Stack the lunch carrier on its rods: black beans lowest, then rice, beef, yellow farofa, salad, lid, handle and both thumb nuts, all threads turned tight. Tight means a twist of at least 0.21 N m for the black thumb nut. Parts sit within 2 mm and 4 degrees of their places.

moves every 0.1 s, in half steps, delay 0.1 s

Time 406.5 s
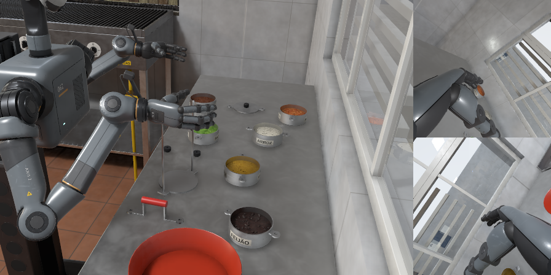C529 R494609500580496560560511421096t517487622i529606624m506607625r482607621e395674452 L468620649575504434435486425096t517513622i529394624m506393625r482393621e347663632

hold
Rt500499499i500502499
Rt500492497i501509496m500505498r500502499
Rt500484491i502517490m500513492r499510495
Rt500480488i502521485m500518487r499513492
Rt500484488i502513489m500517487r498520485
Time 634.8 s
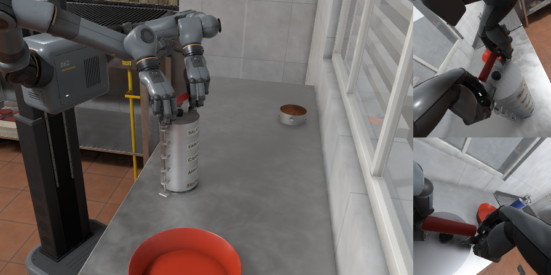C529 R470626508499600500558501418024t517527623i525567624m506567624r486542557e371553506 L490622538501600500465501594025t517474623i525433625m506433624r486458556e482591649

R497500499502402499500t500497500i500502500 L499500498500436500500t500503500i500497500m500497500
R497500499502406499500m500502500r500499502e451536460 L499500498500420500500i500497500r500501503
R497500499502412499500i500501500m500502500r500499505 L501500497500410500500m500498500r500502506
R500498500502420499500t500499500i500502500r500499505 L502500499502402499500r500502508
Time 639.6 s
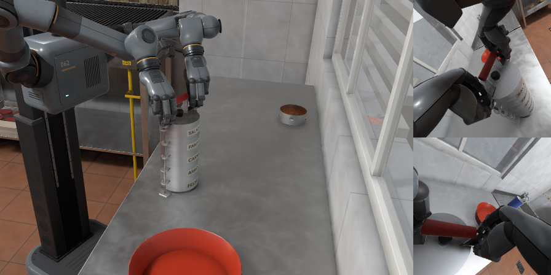C529 R470626507499600500554500416024t517527624i525567625m506567625r486543556e372552507 L490622538501600499468501595024t518473623i525432625m506433624r486457556e482592649

R498500501500400500500t500496500i500503500m500504500 L500500500500440500500t500503500i500497500m500497500
R497500499502402499500t500497500e449538457 L499500498502422499500
R497500499502408499500r500499502e465544459 L501498497502410499500r500500501
R499498498502416499500t500499500i500501500r500499505 L501498497500402500500r500501505
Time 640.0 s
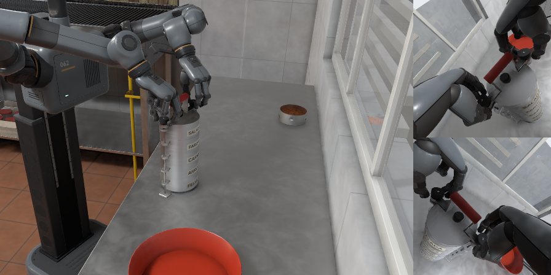C529 R470626508499600500596501473031t516523624i526570625m506571625r486543556e360559497 L490623538501600500427501568030t518476623i526429625m506430624r486457556e481585646

R501500497502428499500r500499505 L501500497500396500500t499501500r500501505
R502500499502454499500r500499505 L502500499502402499500m500499500r500501505
R500498500500476500500r500499505 L500498500502416499500r500501505
Rr500499505 L498498501502452499500r500501505
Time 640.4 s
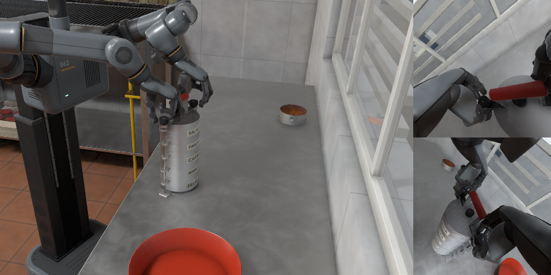C529 R470626507499600501598501518032t516523624i526571625m506571625r487541563e358567491 L490622538501600499400501500031t517477623i526429625m506429624r487459562e477578630

R499498503500498500500 L498500501502484499500
hold
R501500502
Lt500501500
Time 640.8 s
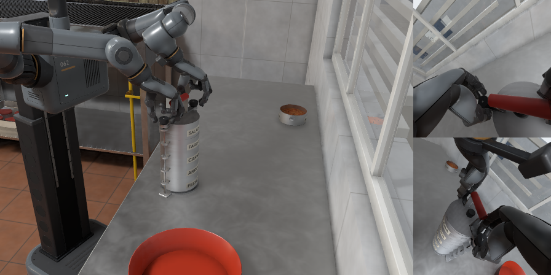C529 R470626508499600500598501520032t516523624i526571625m506571625r487540567e358567491 L490622538501600499401501486032t517477623i526429625m506429624r487460567e475578624

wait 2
L500500500
hold
L500500500
hold
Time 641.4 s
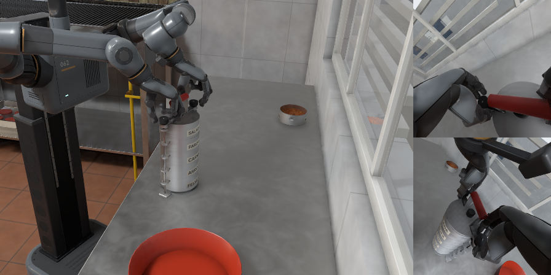C529 R470626508499600500598501520032t516523624i526571625m506571625r487540567e358567491 L490622538501600500401501486032t517478623i526429625m506429624r487460567e475578624

Rt500501500m500499500 Li500501500
Rt500505500i500495500m500494500 Lt500496500i499506499m500505500
R502500499 L499500498
R501500497500502500500t500505500i500495500m500495500 L499500498500502500500t500496500i500505500m500505500
Rt501504499i500499500m500498499 Lt500497500m500503500
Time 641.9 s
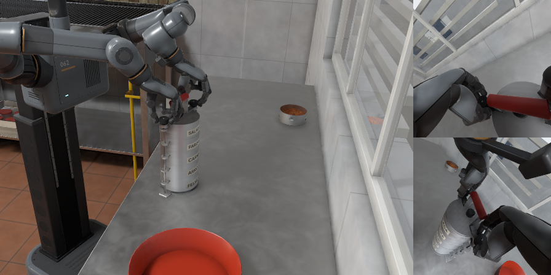C529 R470626507499600500598501520024t516526624i525567625m506566625r487540567e359567491 L490622538501600500401501486024t517475623i525434624m506433624r487460567e475578623

R500500500t502515496i500495498m500494497r500500497 L500500500500502500500t500501500i500499500m500499500
Rt502519494i499492497m500492496 Lt501487497i500506498m500506498r500500499
R500500500500502500500t501517495r500500497 L500500500498516501500t503475492i499512496m500512495r500500497
Rt502519494i499492498m500491497r500500497 L500500500498540501500t504470489i499516495m500515494
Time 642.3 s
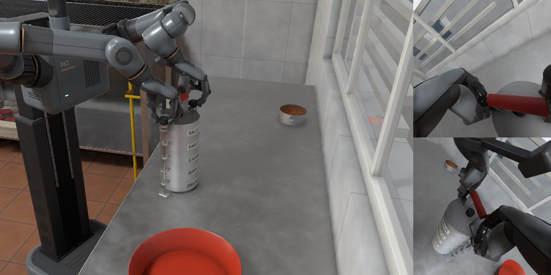C529 R470626507499600500598501519020t517529623i525565624m506565624r487540564e358567491 L490623537501600500401501489020t517472623i525435624m506435624r487460566e475578624

R503498501500516500500t502521493i499491497m500490496r500500497 L498500501500568500500t503472489i499515495r500500497
R503498501500540500500t503524492i499489497m500488496r500500497 L498500501500590500500t502476491i499513496m500512495r500500497
R501498502498562501500r500500497 L498500501500598500500t502480494i499511497m500510496r500500497
R501500502498578501500i499489497m500488495 L499500503500594500500t501484495i499509497m500509497r500500497
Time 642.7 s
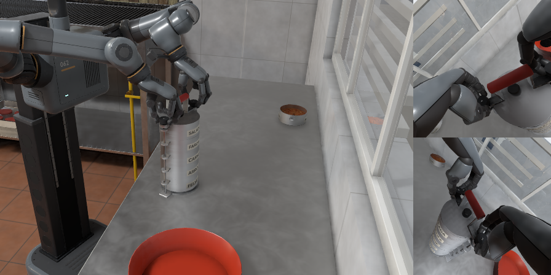C529 R470626507499600501600501498019t516529623i525564624m506565624r487540560e358566492 L490623538501600500410501544019t517471623i525435624m506436624r487460562e479580636

R503500501500588500500t504521493i499490497m500489495r500501498e525462534 L498500501498586501500t501485496i499508498m500508498r500500497
R502500499500598500500t504519494i499492498m500491496r500501498 L500500500499582503500t501486496m500508497
R502500499499602498500t503516495i500494498m500492497 L500500500501570502500t501487496m500507497r500499498
R501500497499598498500t503514496r500501499e569466552 L500500500500544500500t500491498i499507499m500506498r500499498
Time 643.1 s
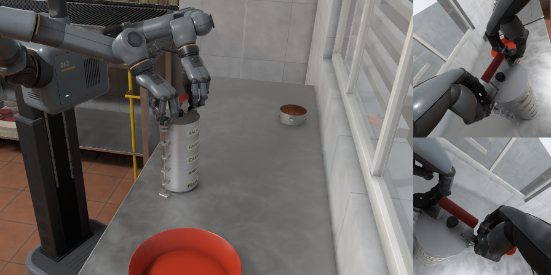C529 R470626507499600500576501435019t516529623i525564624m506565624r487541558e363558499 L490622538500600500455500589020t518471623i525435624m506436624r487459559e482589647

R501498497500582500500t503513497i500495499m500493498 L500500500500522500500t499493499i500506499m500504499
R499500498498546501500t504515496r500501499 Lt499491497r500499499
L497500499500502500500t498490497m500505498
R497500499501502502500t504514497 Lt498491497
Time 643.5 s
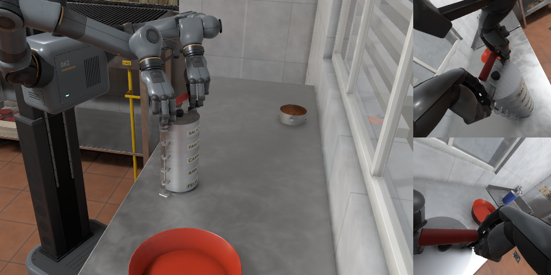C529 R471626507500600499538499407020t515528623i525564624m506565625r486542556e375553507 L490622538501600500469501595020t518472623i525435625m506436625r487458557e482592648

Rt504512497i500496499m500494498 Lt498490498i500507498r500499500
R499500498t504511497 Lt499488497i499508498m500506498
Ri500497499 Lt499487497
Rt504510497m500495498 Lt499488497
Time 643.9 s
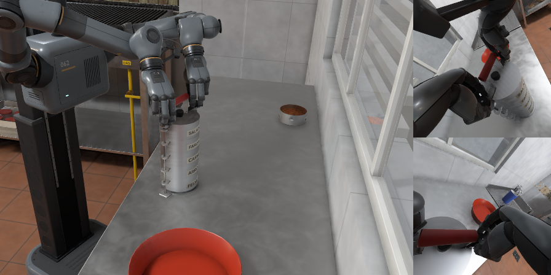C529 R471626507499600500538500407020t516528623i525564624m506565625r486543556e375553507 L490622538501600499469501595020t518472623i525435625m506436625r486457557e482592648

Rt504512497m500494498 Lt498489497i500507498m500505498
Rt504514497i500495499m500493498 L497500502t498491498i500506498
Rt504518495i499493498m500491497 Lt498492498m500504498
Rt504519495 Lm500505498
Rt504517495i500494498m500492497 Lt499491498
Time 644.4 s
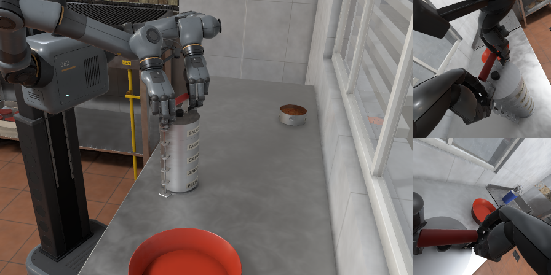C529 R471626507499600500538500407020t516528623i525564624m506565625r486543556e375553507 L490622538501600499469501595020t517472623i525435625m506435625r486457557e482592649

Rt504515496i500495498m500494497 Lm500506498
Rt502507499i500498500m500497499 Lt500496499i500503499m500503499
R497498499500500500500t500499500i500500501m500500501 L497500499500500500500t500501500i500499500m500499500
R497498499500482500500t500499500i500501500m500501500
R498500501500456500500t500499500i500502500m500501500 L498500501500498500500t500502500i500498500m500498500
R498500501502428499500t500498500m500502500e445518462 L497500499500480500500t500502500i500498500m500498500
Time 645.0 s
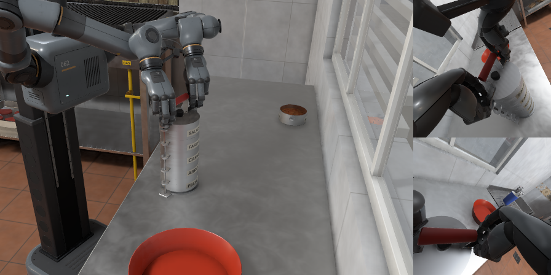C529 R471626507499600500543500410023t516526624i525565625m506566625r486543556e374553506 L490622538501600499468501595023t517473623i525433625m506434625r486457557e482592649

R497500499502406499500t500496500i500504500m500504500 L497500499500456500500t500504500i500496500m500496500e493470493
R496500501500400500500i500503500m500504500 L499498498500434500500m500496500
R497498499501404497500r500499503 L501498497502418499500r500500501
R500500500502410499500i500502500r500498506 L502498499502408499500m500499500r500501505
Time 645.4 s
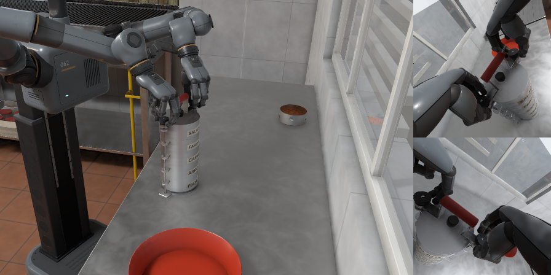C529 R470626507498600500589501454030t516523624i526569624m506570625r486543556e362559497 L490623538500600499441501581030t517476623i526429625m506430625r486457557e481587647

R502500499502420499500t501500500r500498506e488528479 L502500499500400500500
R500498500502436499500r500499506 L503500498500398500500r500501505
R500498500500460500500i500501500r500500505 L503498501502404499500r500501505
R500500500500482500500 L500498500502426499500r500501504
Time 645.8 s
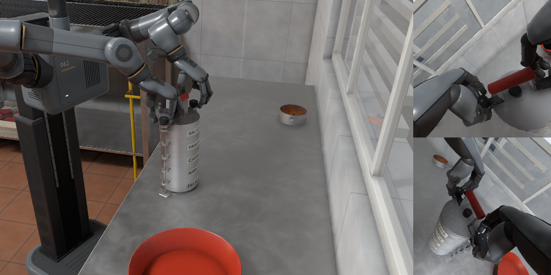C529 R470626507499600500599501512032t517522624i526571625m506571625r487540563e358566492 L490622538500600499402500520032t517477623i526429625m506429625r487458562e478579633

R499500503500494500500 L498500501502464499500r500501503
L499500503502490499500
hold
L501500502500500500500
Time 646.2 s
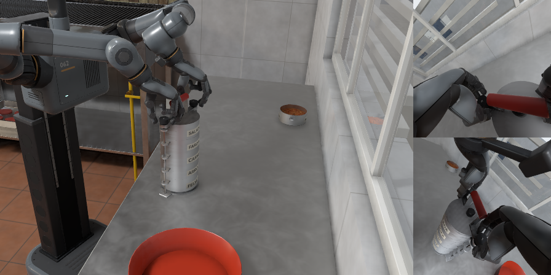C529 R470626507499600500598501521032t517522624i526571625m506571625r487541566e359568491 L490622538501600499401501486032t517477623i526429625m506429625r487460566e475578624

hold
L499500498
L501500497
hold
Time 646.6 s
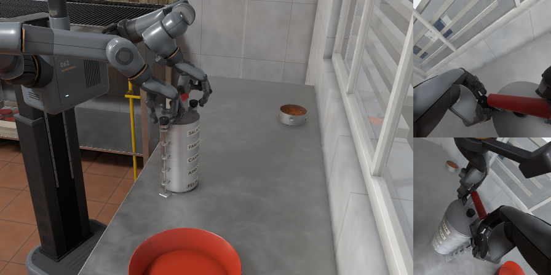C529 R470626507499600500598501520032t517522624i526571625m506571625r487541566e359568491 L490622538501600499401501486032t517477623i526429625m506429625r487460566e475578624

hold
hold
Rt500503500i500498500m500497499 Lt500498500i500503500m500502500
R501500497t500505500i500495500m500494499 Lt500496500i499506500m500505500
R501500497500502500500t500505500 L500500500500502500500t500496500m500505500
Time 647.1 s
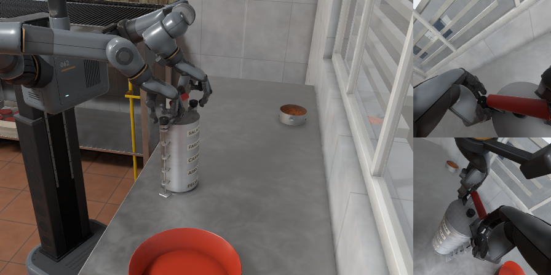C529 R470626507499600500598501520031t517523624i526571625m506570625r487541566e359568491 L490623537501600499401501486031t517477623i526429625m506429625r487460566e475578623

R500500500t500504500i500495500 Lt500496500i500504500m500505500
R499500503500502500500t501509498i500497499m500497499 L500500500500502500500t500498499i500502499m500501499
Rt502523492i499491497m500490496r500500497 L500500500500506500500t501484496i499509498m500507497r500500498
Rt504533486i499485495m500485493 L500500500500526500500t503472490i499515495m500513494r500500497
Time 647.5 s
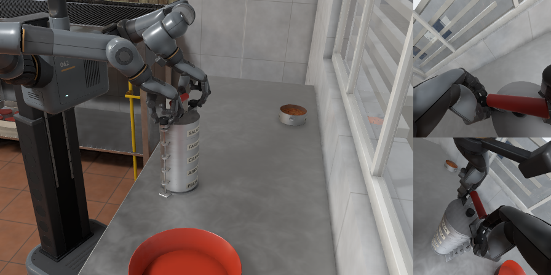C529 R470626507499600500598501519022t517527624i525566624m506566624r487541566e359567491 L490623537501600499401501487023t517474623i525435625m506434625r487460566e475578623

R501498502499506498500t503530488i499487496m500486494r500500497 L501500502500550500500t504468487i499517494m500515493
R503498501500526500500i499485495m500485494r500500497 L499500503498578501500t504470488m500515494r500500497
R503498501500548500500t503527490i499486496m500486495r500500497e498472518 L498500501498596501500t502473490i499515495m500513495r500500497
R503498501498568501500t504524491i499488496m500487495r500500497 L500500500500596500500t501476492i499513496m500511496r500500497
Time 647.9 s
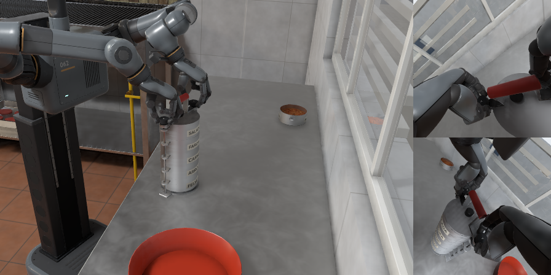C529 R470626507499600501599501510018t516530623i525565624m506565624r487541563e358566491 L490623537501600499403501524018t518471623i525436624m506436623r487460563e478579633

R503500501500582500500t505520494i499492498m500490497r500500497 L500500500500590500500t500481494i499511497m500509497r500500497
R503500498500592500500t506514496i500495498m500492497 L500500500500584500500t499485496i499509498m500506498
R502500496500600500500t506511497i500497499m500494498r500501498e552460545 L500500500498578501500t498489497i499507498m500504498r500499497
R501500497500602500500t505508498i500498499m500496498r500501498 L500500500499562503500t497492498i500506498m500503499
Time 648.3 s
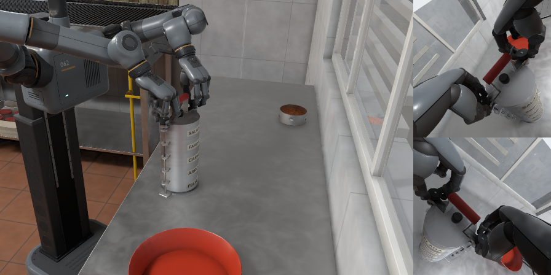C529 R470626507499600500588501453019t514529623i525564624m506565624r487541559e362559497 L490623538501600500440501580019t519471623i525436625m506436624r487460559e481587646

R502498499500596500500i500498500m500495499e570468557 L500500500500536500500t497495499i500504499m500502500
R501500497498568501500t506514496i500496499m500493497r500501499 L499500498500516500500r500499499
R496500498498530501500t504519494i499493498m500489496 Lt497492498i500507498m500502499
R497500499500508500500t504521494
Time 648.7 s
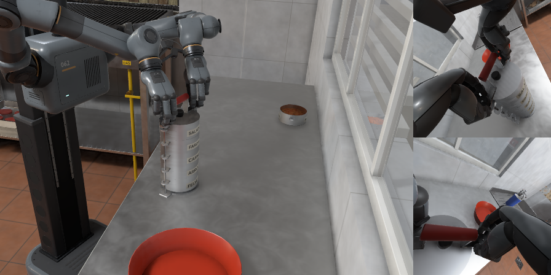C529 R471626507500600500541500409020t517528623i525564624m506566624r487542557e374552508 L490622538501600499468501595021t518472624i525434625m506436625r487458557e482592648

Rt504521494i499492498m500489496 Lt497493498i500506498r500499500
Ri499493498
Rt502510497i500497499m500495498 L498500501t499497499i500503499m500501499
R498500497t500499500i500500499m500499500 L500500500500500500500t501500500i500500501m500500501r500501500
R496500498500484500500t500499500i500501500m500501500 Lt500501500i500499500m500499500
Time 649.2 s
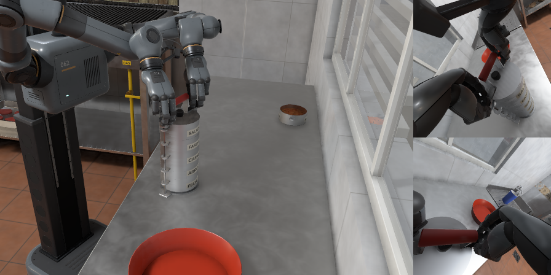C529 R471626507500600500538500407019t516529623i525564624m506565624r486542557e375552509 L490623538501600499468501595021t518472623i525434625m506436624r486457557e482592648

R497500499500458500500t500499500i500502500m500502500 L500500500500498500500t500502500i500499500m500498500
R497500499500430500500t500499500i500502501m500503500 L500500500500482500500t499502500i500498500m500497500
R497500499503408501500t500497500i500503500m500504500e436530452 L499500498502460499500t499503500i500497500m500496500e492468496
R497500499502400499500m500503500 L499500498502436499500t500503500i500496500
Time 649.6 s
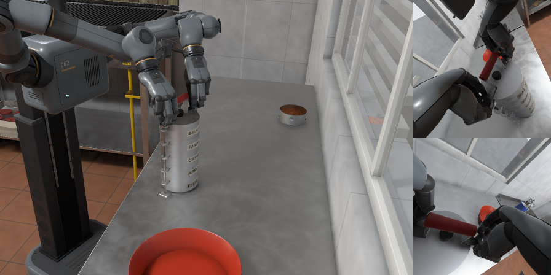C529 R471626507499600500564500423025t517526623i525566624m506568624r486542557e369555503 L490623538500600499462501593025t518475623i525432625m506434624r487458557e482591648

R497500499502404499500r500499502 L497498499500418500500t500502500m500497500r500501503
R500498500502410499500t500499500i500502500m500501500r500499505e473534470 L500500500500408500500t499501500r500501505
R502498499502416499500t500499500r500499505 L503500501502400499500r500501507
R501498502501432497500i500502501r500499506 L502500499502400499500m500499500r500501506
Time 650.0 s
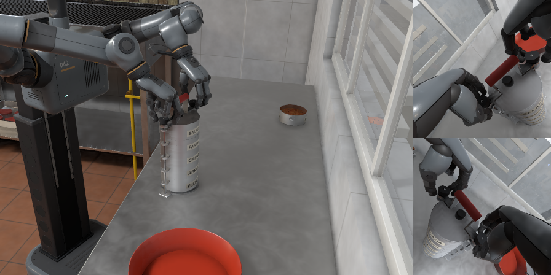C529 R470626507499600500599502485030t517524623i526569624m506571625r487541559e359563494 L490623538500600499417501556031t518477623i526429625m506430624r487459559e479582642

R500500500501458497500r500499505 L501498497501404497500r500500504
R500500500500480500500 L497498499501422497500r500500503
Rr500500502 L497498502502460499500
L501500504
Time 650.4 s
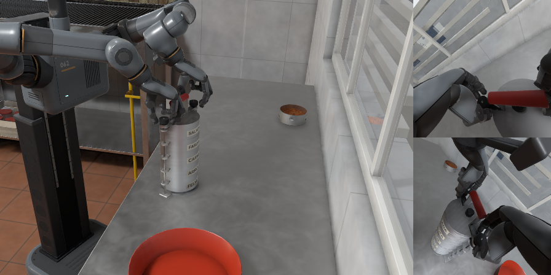C529 R470626507499600500598500520031t516523623i526571625m506571625r487540565e358567491 L490623537501600499400501491032t517477623i526429625m506429624r487460566e475577625

hold
hold
L499500498500500500500
Rt500501500i500497500m500498500 Lt500498500i500503499m500501500
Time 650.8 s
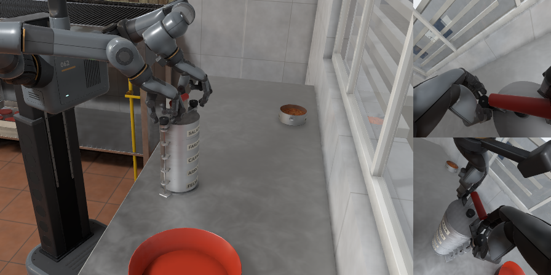C529 R470626507499600500598501520031t516523623i526571625m506571625r487540566e359567491 L490623538501600499401501486032t517477623i526429625m506429624r487460567e475577624

Rt500504500i499494500m500495500 Lt500495500i499507499m500507500
Rm500495500
Rt500504500i499494500m500495500 Lt500496500
Rt500499500m500495500 Lt500501500i500499500
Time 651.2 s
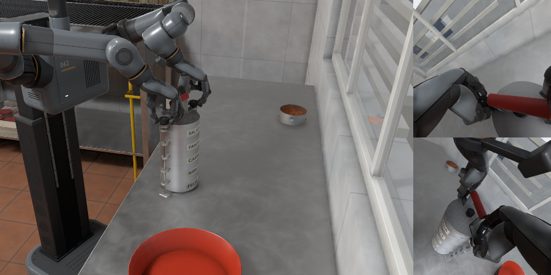C529 R470626507499600500598501520025t516525623i525566625m506567625r487540566e359567491 L490623538501600499401501485024t517474624i525434624m506434625r487460567e475577624

Rt501510498i500494498m500496498 Lt501489497i500505499m500505498r500500499
Rt503525492i499488495m500490495r500500497 Lt503474491i499512496m500511495r500500497
Rt505538484i499482493m500484492 Lt503469488i499515495m500514494
Rt505537484i499482493r500500497 Lt503475491i499512496m500511495r500500497
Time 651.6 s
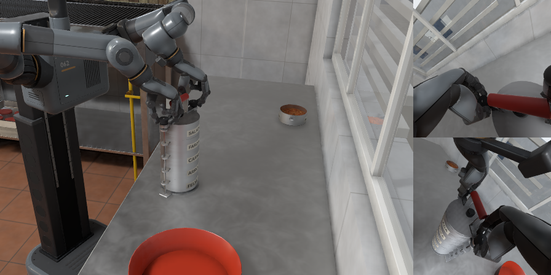C529 R470626507499600500598501520019t516527623i525563624m506564624r487540565e359567491 L490623538501600499401501486019t517471623i525435624m506437624r487460565e475577624

Rt506537484i498480493m500483492r500500497 Lt504471489i499515495m500514494r500500497
Rr500500497 Lt504475491i499513496m500512495r500500497
Rr500500497 Lr500500497
Rt506535485i498481493r500500497 Lr500500497
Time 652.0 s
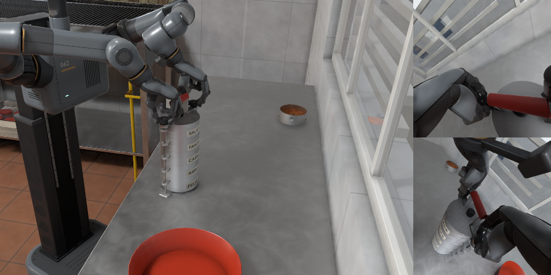C529 R470626507499600500598501520018t515528623i525563625m506564624r487540561e359568491 L490623538501600499401501486019t516471623i525435624m506437624r487460561e475577624

Rt506533486i499482493m500485493 L500500500500508500500
Rt506531488i499483494m500486494r500501498 L500500500500518500500r500499498
Rt506530488i499484494 L501498502500522500500
Rr500501499 L500500500500522500500
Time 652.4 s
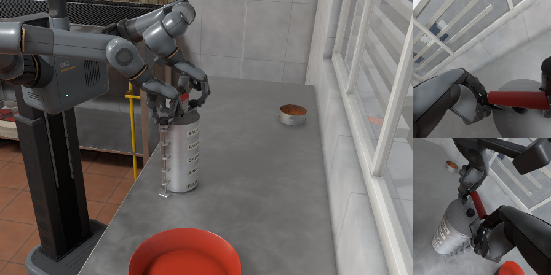C529 R470626507499600500598501520019t515528623i525563625m506564624r487541558e359568491 L490623538501600499400501494019t518471623i525435624m506437624r487459558e475577625

Rt505529489m500487494r500501499 L500500500500518500500t502473490i499514496r500499499
Rr500501499 L500498500500512500500t502469487i499516494m500513494
Ri499485494r500501499 L500500500500506500500t502466485i498519493m500515493r500499499
Lt502465484i498520493m500516493
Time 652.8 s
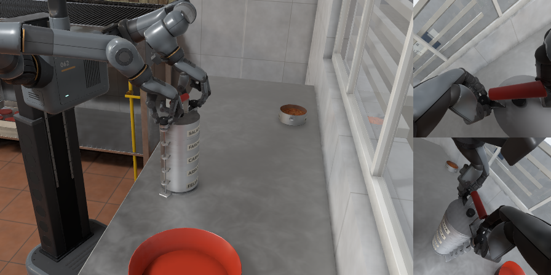C529 R470626507499600500598501520019t516528623i525563625m506564624r486542557e359568491 L490623538501600499400501506018t519471623i525435624m506438624r487458557e476577629

hold
Rt505531488i499483494m500486494
Rt506532487
hold
L498498501
R499498503
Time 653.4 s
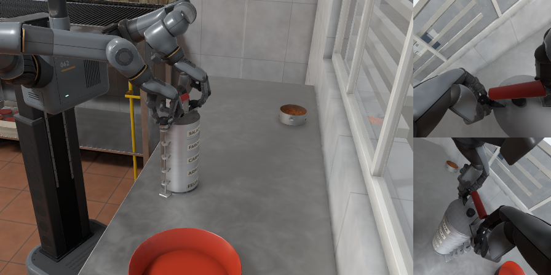C529 R470626507499600500598501520019t516528623i525563625m506564624r486543556e359568491 L490623538501600499400502506018t519470623i525434624m506437624r486457557e476577629

Lt501466485
hold
hold
L498498501498512501500
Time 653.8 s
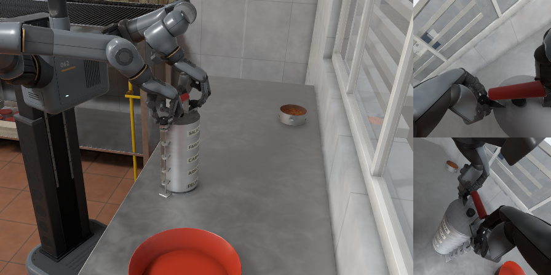C529 R470626507499600500598501520019t516528623i525563625m506564624r486543556e359567491 L490623538501600499400501506018t518470623i525435624m506437624r486457557e476577629

L498498501500522500500t502467486i499519493m500516493
L499498503500524500500
L498498501501522502500t501468486
Rt505531488 L498498501501516502500
